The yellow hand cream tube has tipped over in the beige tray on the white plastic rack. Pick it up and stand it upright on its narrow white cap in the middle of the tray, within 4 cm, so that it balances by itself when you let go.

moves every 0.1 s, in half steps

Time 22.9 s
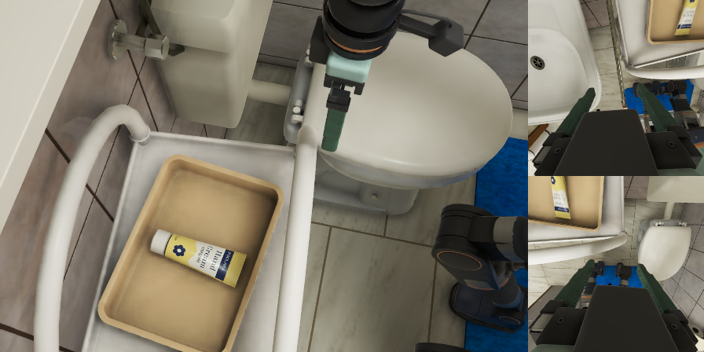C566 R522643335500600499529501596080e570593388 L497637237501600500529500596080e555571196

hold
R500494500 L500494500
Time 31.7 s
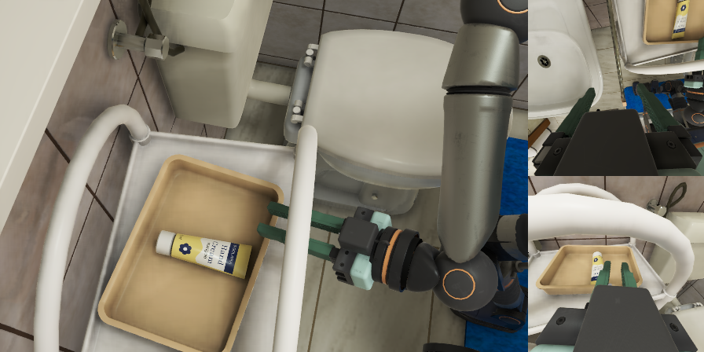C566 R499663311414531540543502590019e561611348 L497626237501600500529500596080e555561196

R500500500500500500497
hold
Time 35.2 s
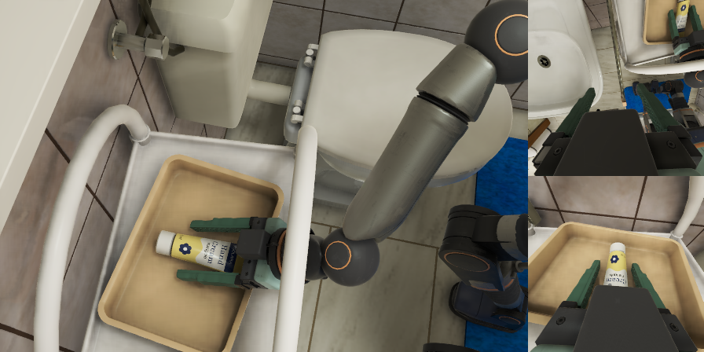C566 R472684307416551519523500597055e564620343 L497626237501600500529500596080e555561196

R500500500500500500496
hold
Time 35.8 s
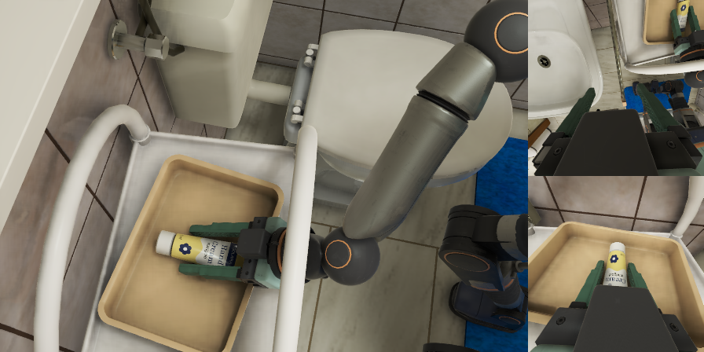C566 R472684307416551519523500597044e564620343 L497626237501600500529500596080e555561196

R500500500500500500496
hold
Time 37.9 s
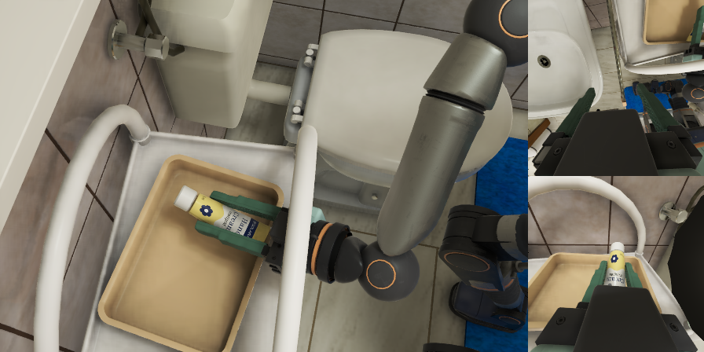C566 R483665315414527543545499589032e562614344 L497626237501600500529500596080e555561196

R604478506494532499500
R608486502489532491500e498488496
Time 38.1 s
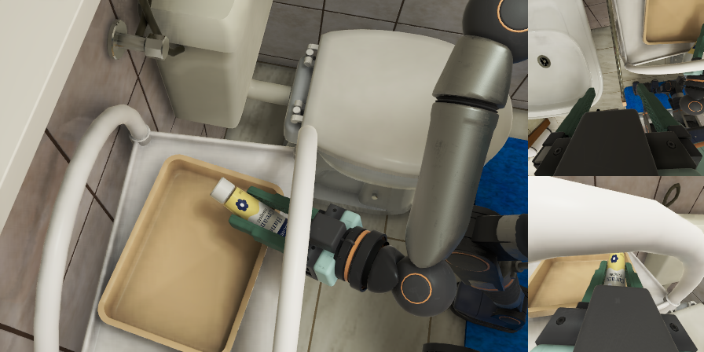C566 R492664315418529550552500585032e562614345 L497626237501600500529500596080e555561196

R607490498483530486500e495470487
R599490497479528484500e495464493
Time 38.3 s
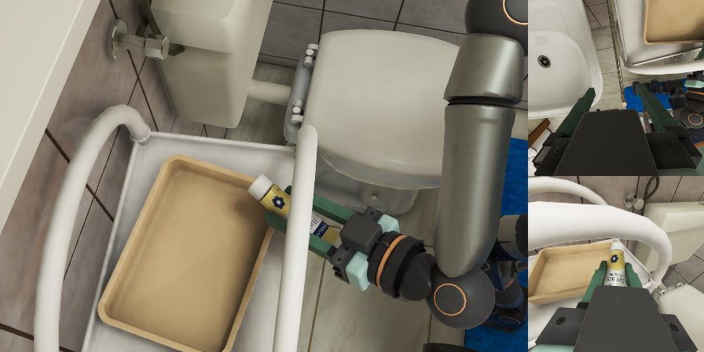C566 R506662315427538557563504578032e561610344 L497626237501600500529500596080e555560196

R589488498478526482500e494464497
R578484501476524482500e493458505
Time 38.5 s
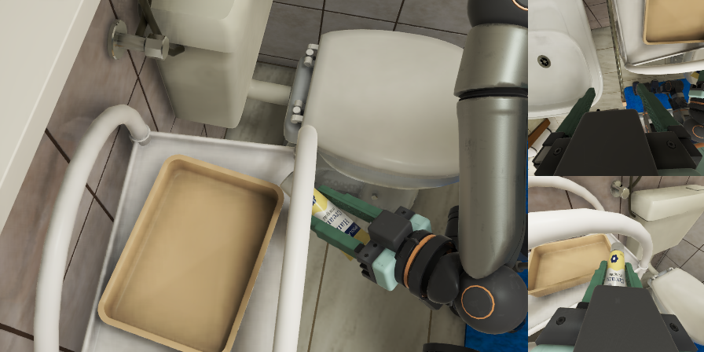C566 R515661315435547560570506571032e561606344 L497626237501600500529500596080e555560196

R566480504476524482500e495458516
R553474509474524481500e496450522 Le500498500
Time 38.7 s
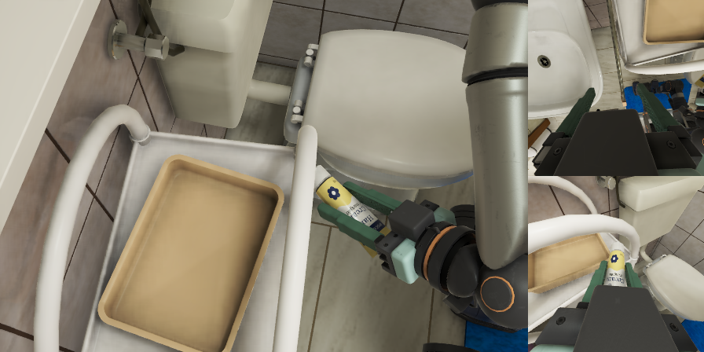C566 R520659315442555560575507566032e560602346 L497626237501600500529500596080e555561196

R541468514471524483500e497442530 Le500500500
R529462517471524487500e500436540
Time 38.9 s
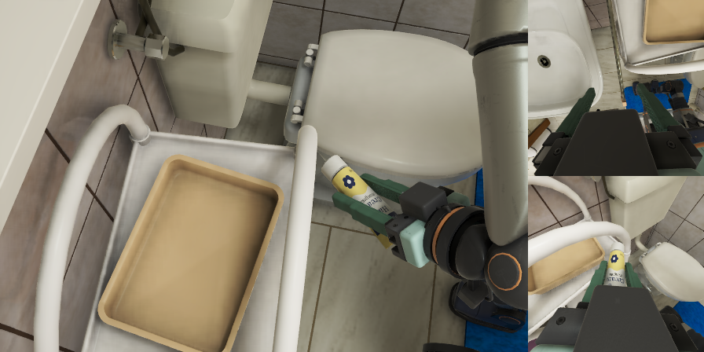C566 R526654317452566558582510556032e560595349 L497626237501600500529500596080e555561196

R518456522473524487500e504434543
R504452524471524489500e509430549
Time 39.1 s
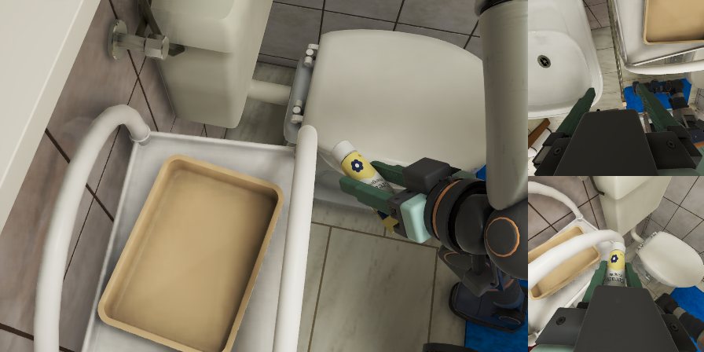C566 R527650319458572556586511550032e560588354 L497626237501600500529500596080e555561196

R494452526471524489500e513434549
R483454527471524491500e518440548
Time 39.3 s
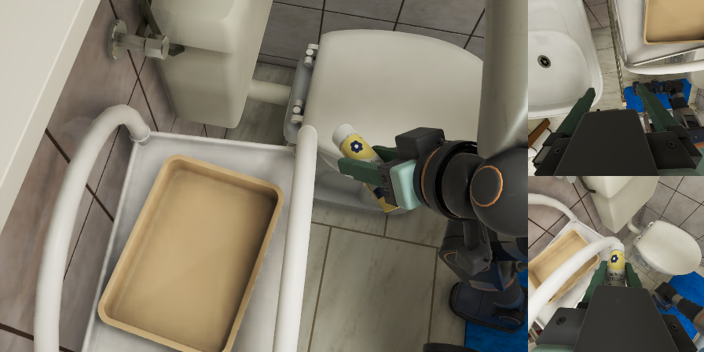C566 R526644322468581549591513538032e561581359 L497626237501600500529500596080e555560196

R474456526470522493500e518454546
R464458521470522495500
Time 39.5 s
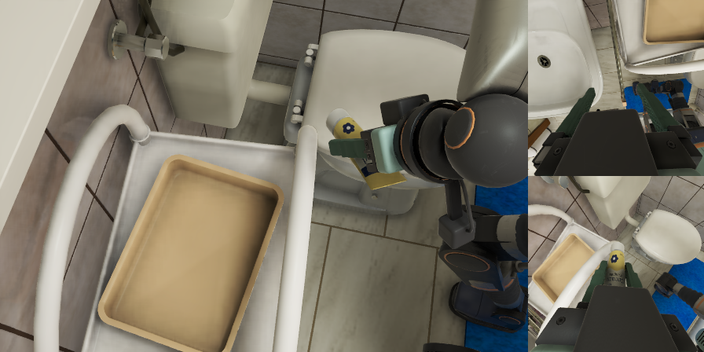C566 R523639325473587541595515528032e563576364 L497626237501600500529500596080e555560196

R458464518470522495500
R452476516470520495500
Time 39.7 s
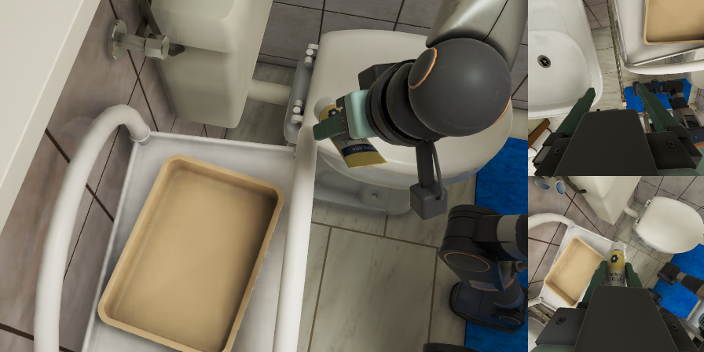C566 R518635327478592533597516519032e564575368 L497626237501600500529500596080e555560196

R447484513470520497500
R443490507470522497500
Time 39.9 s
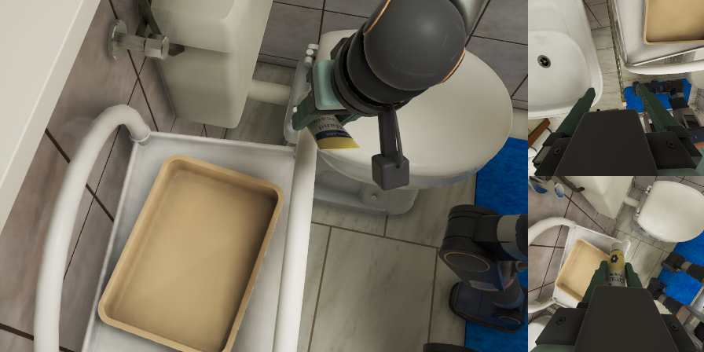C566 R514634328481595526598517512032e565576371 L497626237501600500529500596080e555560196

R440498500468522499500
R440508494470520501500
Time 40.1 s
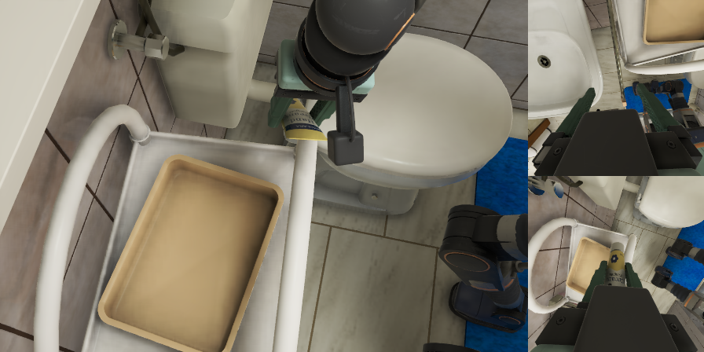C566 R506634328484598513599516499032e564579371 L497626237501600500529500596080e555560196

R443516489470520501500
R448524481470522499500
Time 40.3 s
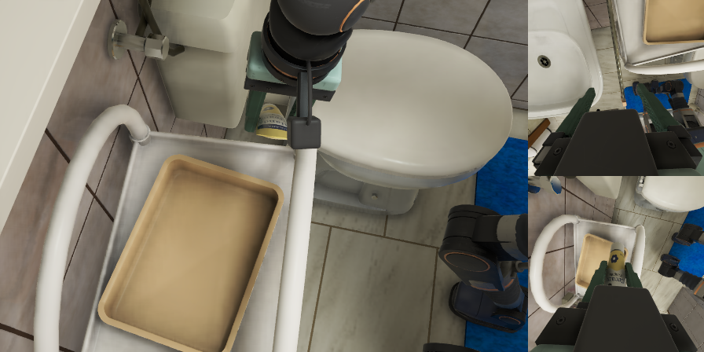C566 R499636326485599503598516489032e563582370 L497626237501600500529500596080e555560196

R450532477470522501500
R452542471470522503500
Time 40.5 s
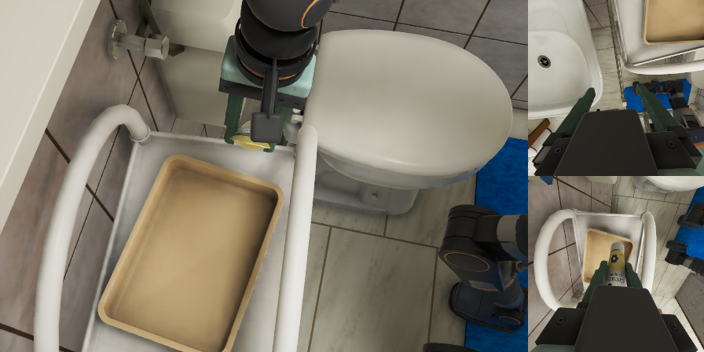C566 R495639324485599495597514481032e562586368 L497626237501600500529500596080e555560196

R459548468470522503500
R463554464470522503500
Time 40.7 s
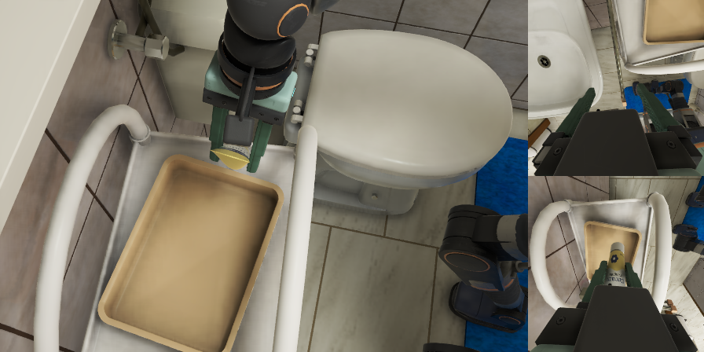C566 R489645320483597483594512469032e561591367 L497626237501600500529500596080e555560196

R465558461470522503500
R468562457470522503500
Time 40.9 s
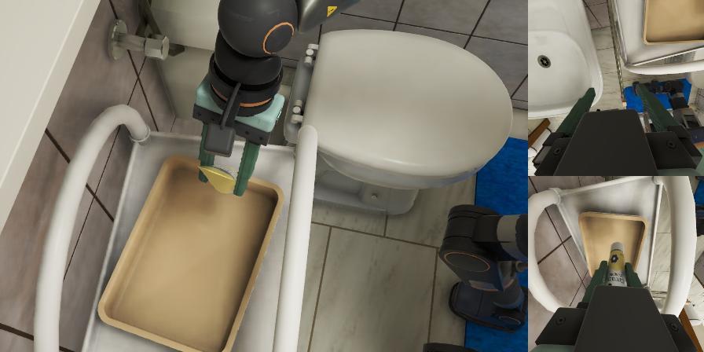C566 R486652316480594474591508460032e560596366 L497626237501600500529500596080e555560196

R468564455471522505500
R470564455471522507500
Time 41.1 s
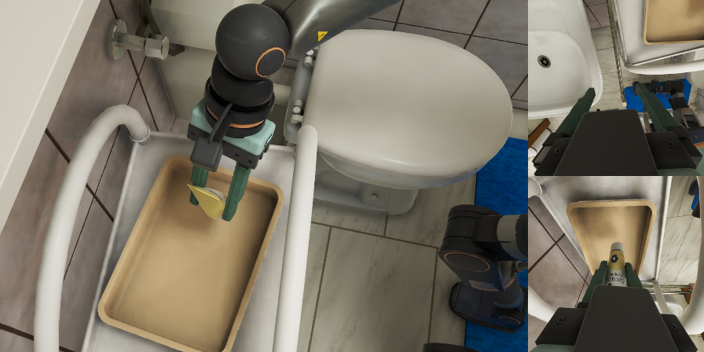C566 R483657312477592467589506454032e560602364 L497626237501600500529500596080e555560196

R472562457473522508500
R477554462475520506500
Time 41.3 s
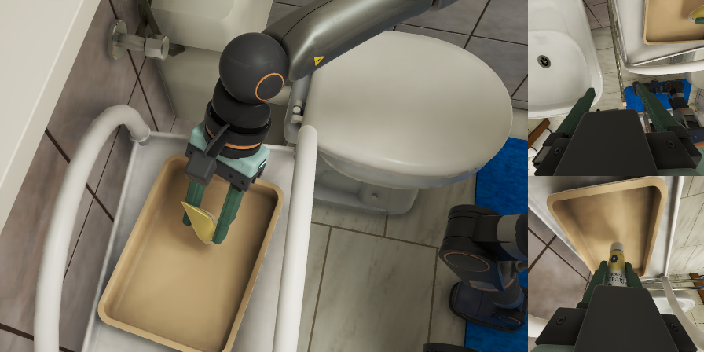C566 R479666306470586459583502445032e561608362 L497626237501600500529500596080e555560196

R483542470481516506500
R488530481487512505500
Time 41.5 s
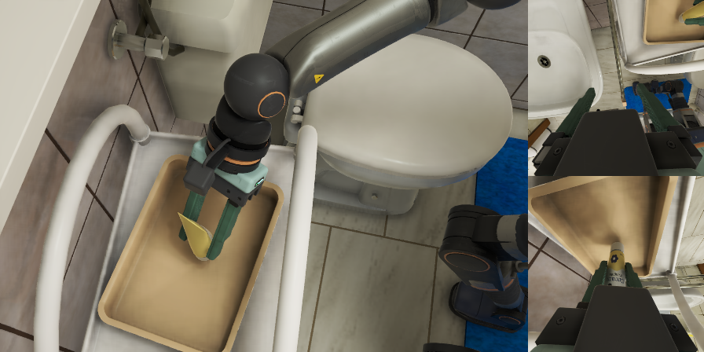C566 R478669304467583456581500441032e561612361 L497626237501600500529500596080e555560196

R491518487492508503500
hold
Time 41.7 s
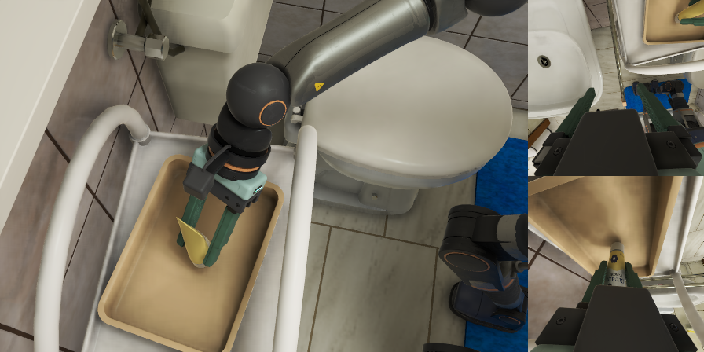C566 R477672302464581454578499438032e562614360 L497626237501600500529500596080e555560196

hold
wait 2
R500502500
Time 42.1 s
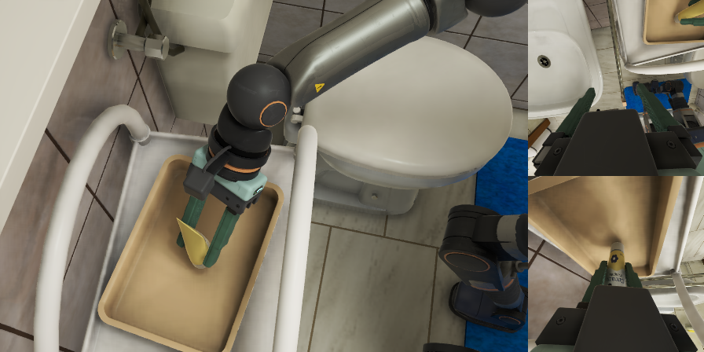C566 R477672302464581454579499438032e562614360 L497626237501600500529500596080e555560196

R500506500
R500510500
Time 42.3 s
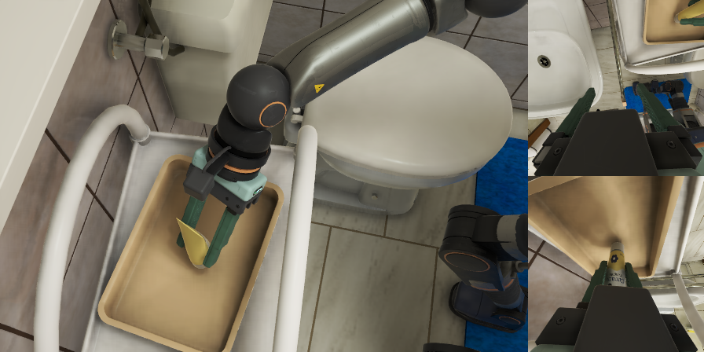C566 R477672302464581454579499438032e562614360 L497626237501600500529500596080e555560196

R500512500
R500512500
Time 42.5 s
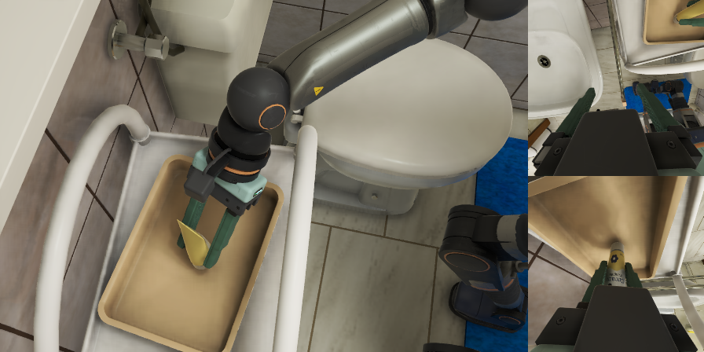C566 R476673302464581454579499438032e562615360 L497626237501600500529500596080e555560196

R500510500
R500508498
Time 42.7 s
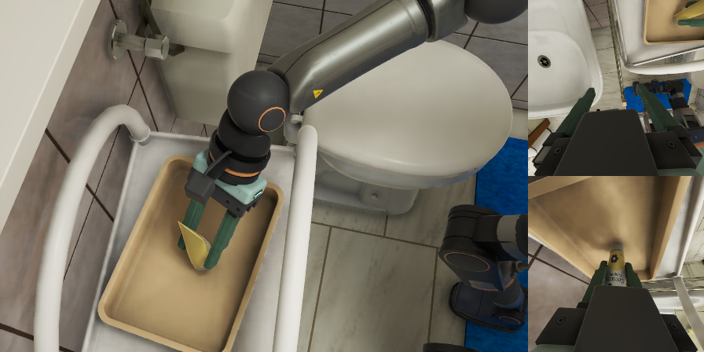C566 R476675302464581454579499438032e562616359 L497626237501600500529500596080e555560196

R500506498
hold
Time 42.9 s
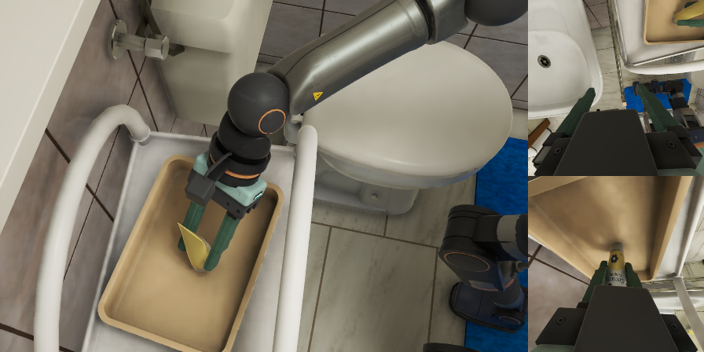C566 R476675302464581454579499438032e562616359 L497626237501600500529500596080e555560196

hold
R500504502500500500535
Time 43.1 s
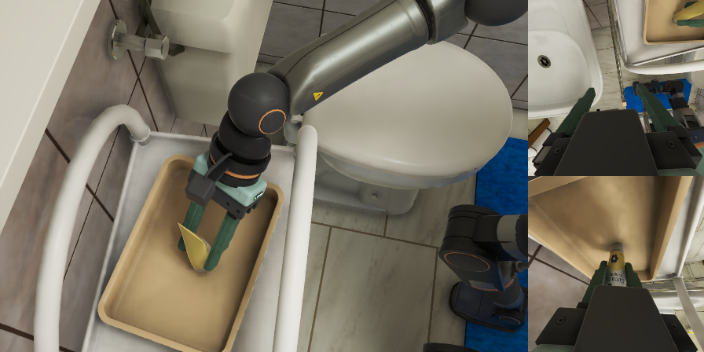C566 R476675302464581454579499438032e562616359 L497626237501600500529500596080e555560196

hold
hold
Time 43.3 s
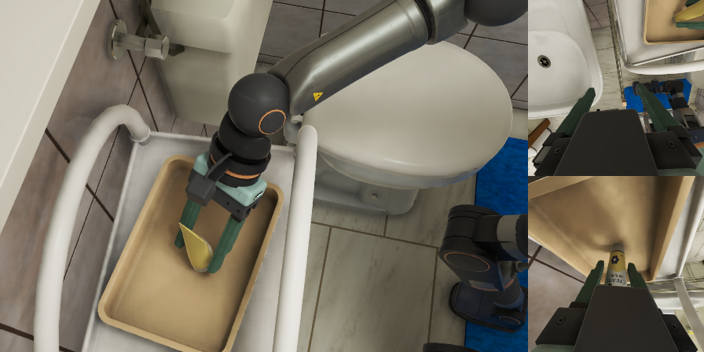C566 R476676302464581454579500438049e562616359 L497626237501600500529500596080e555560196

hold
hold
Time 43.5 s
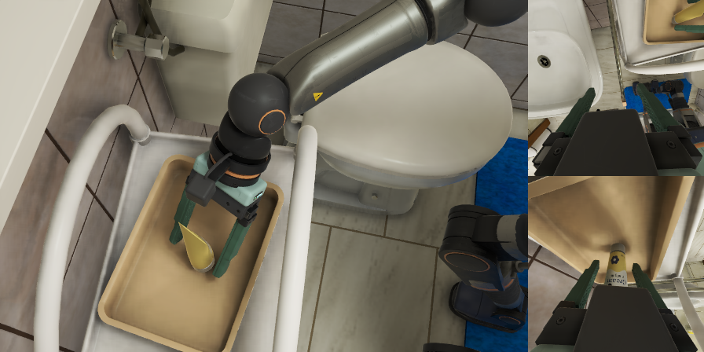C566 R476676302464581454579500438066e562616359 L497626237501600500529500596080e555560196

hold
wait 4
R502496502
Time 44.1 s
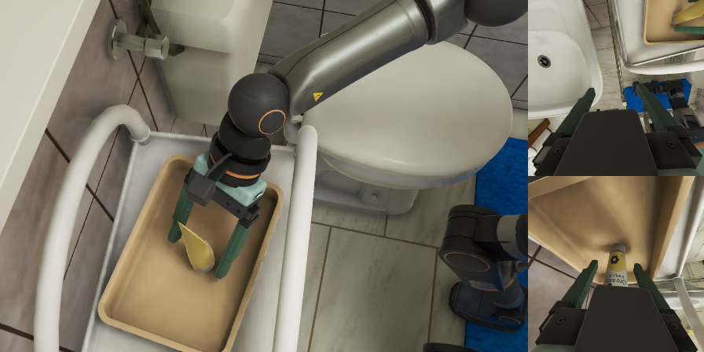C566 R476676302464581454579499438067e562616359 L497626237501600500529500596080e555560196

R505490507
R508478517
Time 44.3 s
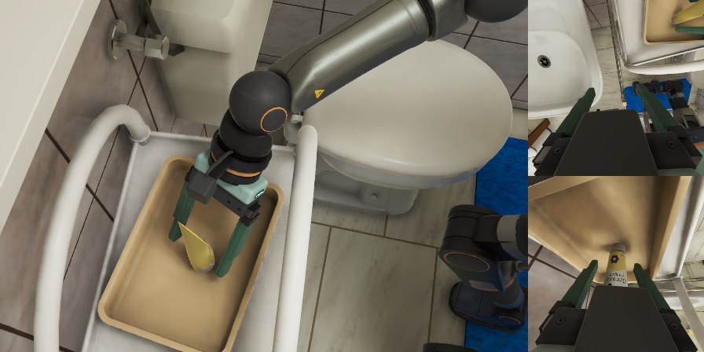C566 R477675303464581454579499438067e562616361 L497626237501600500529500596080e555560196

R512464525
R517450536
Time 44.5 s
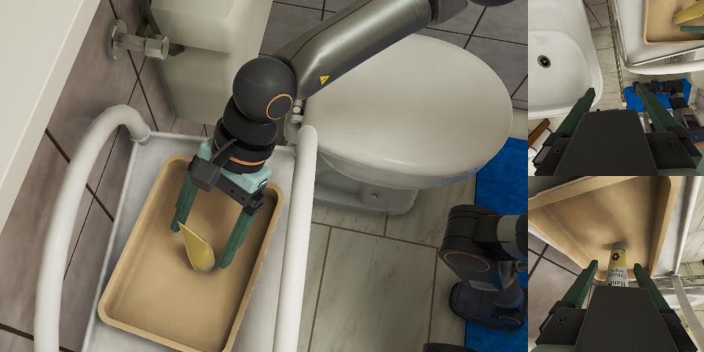C566 R478672305464581454579500438067e563614366 L497626237501600500529500596080e555560196

R522438542
R522434544
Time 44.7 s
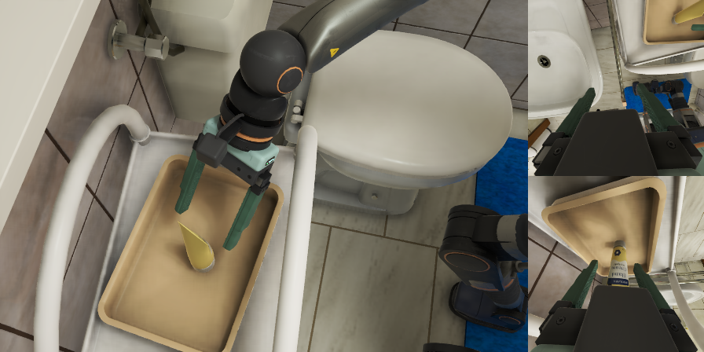C566 R480666309464581454578500438067e564611373 L497626237501600500529500596080e555560196

R521444538
R516458528
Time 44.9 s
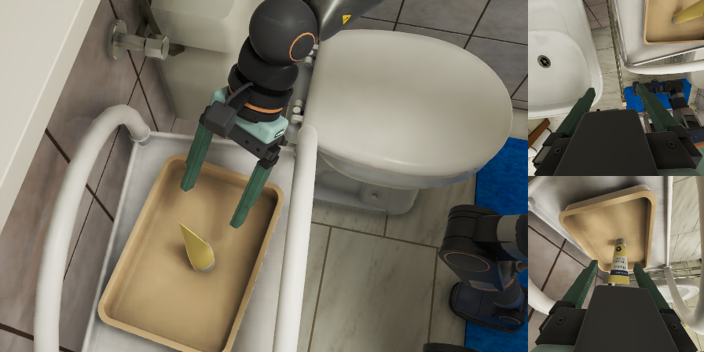C566 R483658314464581454579500438067e565608380 L497626237501600500529500596080e555560196

R508472519
R503486510
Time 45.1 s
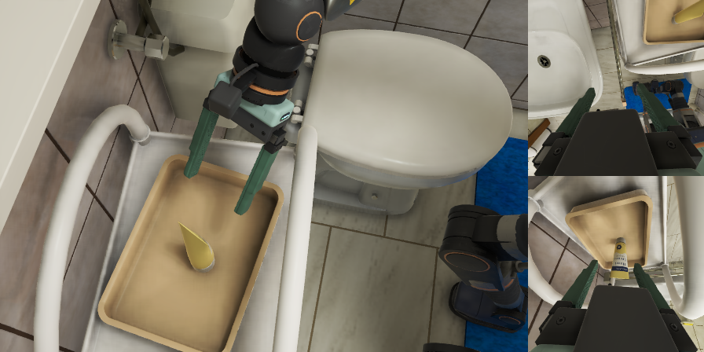C566 R484654316464581454579500438067e566606382 L497626237501600500529500596080e555560196

R502496504
hold
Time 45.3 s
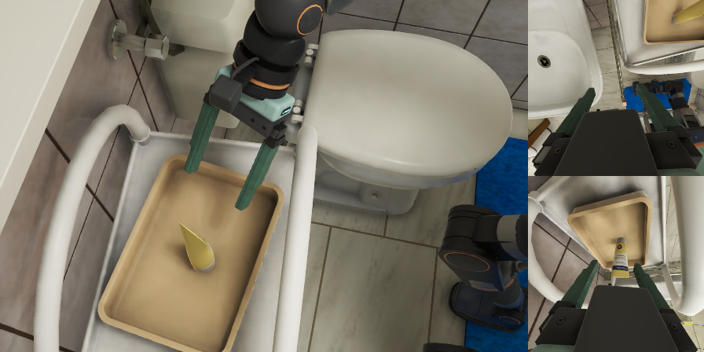C566 R484654317464581454579500438067e566606383 L497626237501600500529500596080e555560196

hold
hold
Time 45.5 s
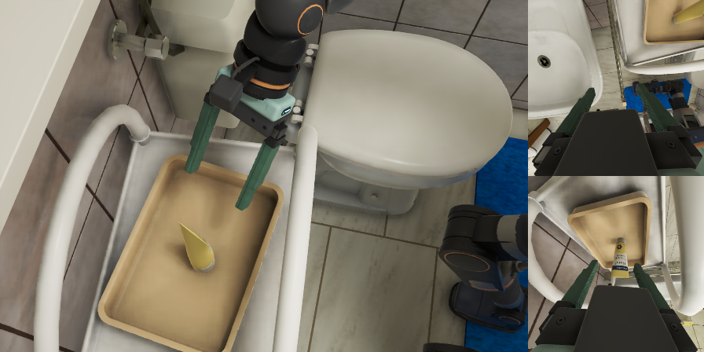C566 R484654317464581454579500438067e566606383 L497626237501600500529500596080e555560196

hold
hold
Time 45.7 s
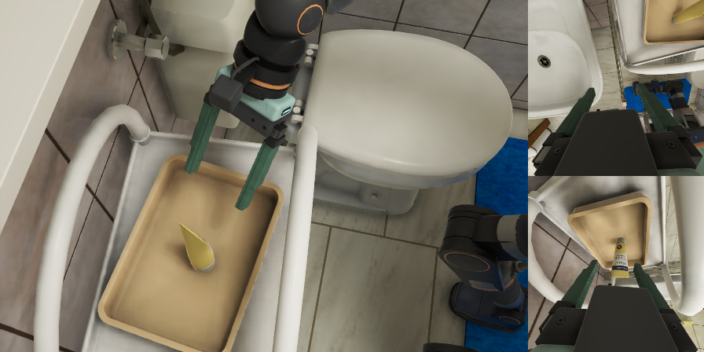C566 R484654317464581454579500438067e566606383 L497626237501600500529500596080e555560196

hold
hold
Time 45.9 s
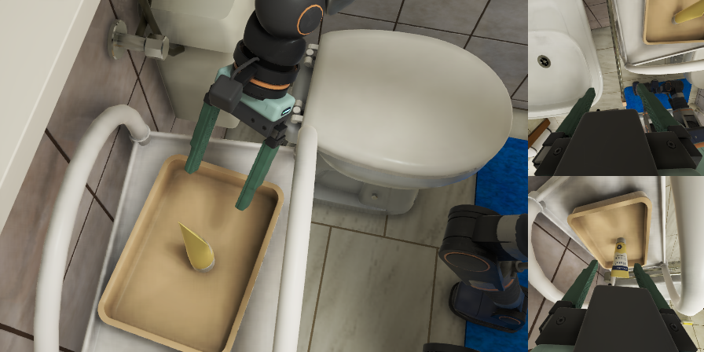C566 R484654317464581454579500438067e566606383 L497626237501600500529500596080e555560196

done
